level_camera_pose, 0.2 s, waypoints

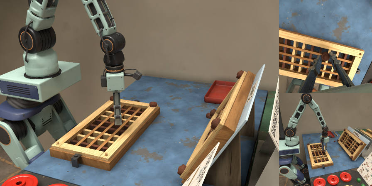R -99 554 1109, 0 100 1, 9 1 -100, 32. Base. Camera 658, -1 38 92, 100 3 0
R475638527500600501509501400032 B500500500

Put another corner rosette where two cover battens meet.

R470638502500600500509500400001
